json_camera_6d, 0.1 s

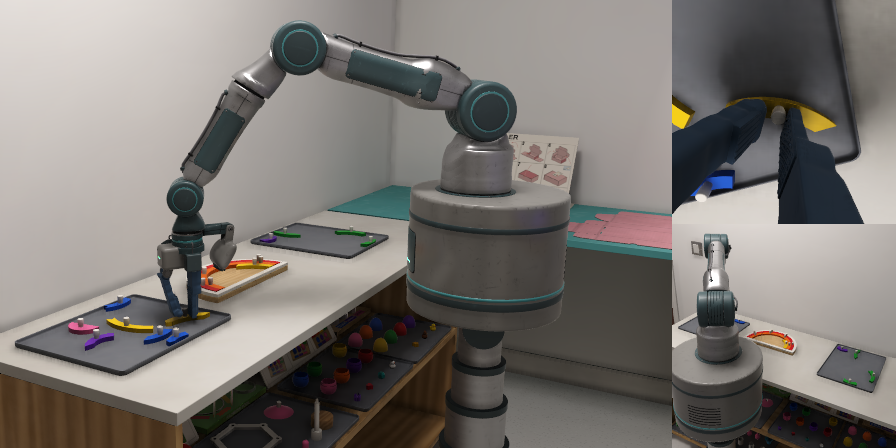R -311 185 1587, -1 97 22, 88 -9 46, 18. Base. Camera 1332, 2 -97 -23
{"arm": {"position": [-0.311, 0.185, 1.587], "rotation": [-0.467, -0.202, 0.861, 0.884, -0.094, 0.458], "gripper": 0.018}, "base": [0.000, 0.000, 0.000]}

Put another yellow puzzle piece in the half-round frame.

{"arm": {"position": [-0.311, 0.187, 1.587], "rotation": [-0.468, -0.203, 0.860, 0.884, -0.093, 0.458], "gripper": 0.010}, "base": [0.000, 0.000, 0.000]}
